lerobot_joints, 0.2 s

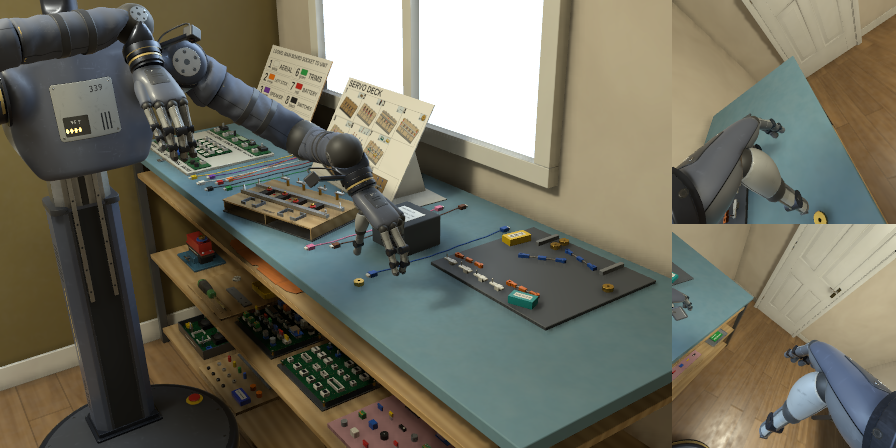R joints 113 8 -86 108 78 -96 99, 436 73 1168, 0 0 -100, 100 0 0, 96, tips 15 -12 123, 21 106 124, 4 106 125, -13 107 122, -28 104 102. L joints 20 50 -15 99 37 -71 27, 562 402 894, -1 0 -100, -99 -16 1, 96, tips 15 12 123, 24 -106 124, 6 -106 125, -10 -40 66, -21 -39 60. Torso joints 726. Base. Camera 1657 -339 1544, -79 47 -40, 53 85 -5
{"right_j1.pos": 113.2, "right_j2.pos": 7.8, "right_j3.pos": -85.9, "right_j4.pos": 108.3, "right_j5.pos": 77.6, "right_j6.pos": -96.3, "right_j7.pos": 99.3, "right_grip.pos": 100, "right_thumb_x.pos": 14.9, "right_thumb_y.pos": -12.1, "right_thumb_z.pos": 123.1, "right_index_x.pos": 21.1, "right_index_y.pos": 105.7, "right_index_z.pos": 124.2, "right_middle_x.pos": 3.9, "right_middle_y.pos": 106.3, "right_middle_z.pos": 125.3, "right_ring_x.pos": -12.6, "right_ring_y.pos": 106.7, "right_ring_z.pos": 121.6, "right_little_x.pos": -28.2, "right_little_y.pos": 104.4, "right_little_z.pos": 102.2, "left_j1.pos": 19.7, "left_j2.pos": 49.9, "left_j3.pos": -14.9, "left_j4.pos": 99.0, "left_j5.pos": 37.4, "left_j6.pos": -70.5, "left_j7.pos": 27.1, "left_grip.pos": 100, "left_thumb_x.pos": 14.9, "left_thumb_y.pos": 12.1, "left_thumb_z.pos": 123.0, "left_index_x.pos": 23.9, "left_index_y.pos": -105.8, "left_index_z.pos": 124.1, "left_middle_x.pos": 6.4, "left_middle_y.pos": -106.4, "left_middle_z.pos": 125.1, "left_ring_x.pos": -9.7, "left_ring_y.pos": -39.8, "left_ring_z.pos": 65.9, "left_little_x.pos": -21.3, "left_little_y.pos": -38.9, "left_little_z.pos": 59.7, "t1.pos": 726.4, "forward.pos": 0.0, "left.pos": 0.0, "turn_left.pos": 0.0}

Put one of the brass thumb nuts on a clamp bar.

{"right_j1.pos": 113.7, "right_j2.pos": 7.7, "right_j3.pos": -85.4, "right_j4.pos": 109.3, "right_j5.pos": 78.1, "right_j6.pos": -97.0, "right_j7.pos": 100.4, "right_grip.pos": 100, "right_thumb_x.pos": 14.9, "right_thumb_y.pos": -12.0, "right_thumb_z.pos": 123.1, "right_index_x.pos": 21.1, "right_index_y.pos": 105.6, "right_index_z.pos": 124.3, "right_middle_x.pos": 3.9, "right_middle_y.pos": 106.3, "right_middle_z.pos": 125.3, "right_ring_x.pos": -12.6, "right_ring_y.pos": 106.7, "right_ring_z.pos": 121.6, "right_little_x.pos": -28.2, "right_little_y.pos": 104.3, "right_little_z.pos": 102.2, "left_j1.pos": 18.5, "left_j2.pos": 50.6, "left_j3.pos": -14.1, "left_j4.pos": 100.5, "left_j5.pos": 37.6, "left_j6.pos": -70.5, "left_j7.pos": 27.7, "left_grip.pos": 100, "left_thumb_x.pos": 14.9, "left_thumb_y.pos": 11.9, "left_thumb_z.pos": 122.5, "left_index_x.pos": 23.8, "left_index_y.pos": -105.2, "left_index_z.pos": 124.0, "left_middle_x.pos": 6.5, "left_middle_y.pos": -106.6, "left_middle_z.pos": 125.1, "left_ring_x.pos": -9.7, "left_ring_y.pos": -39.9, "left_ring_z.pos": 65.5, "left_little_x.pos": -21.2, "left_little_y.pos": -39.2, "left_little_z.pos": 59.1, "t1.pos": 726.3, "forward.pos": -23.2, "left.pos": 0.0, "turn_left.pos": 0.0}
